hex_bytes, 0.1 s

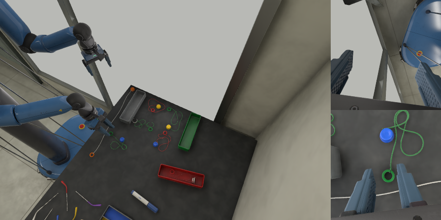R -283 909 434, 42 89 -16, -36 0 -93, 34. L -347 801 742, 7 100 -2, -84 5 -55, 94. Camera 1750, -1 86 52, 100 1 0

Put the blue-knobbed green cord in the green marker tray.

7ED803850800800800A3D800800800800800800000
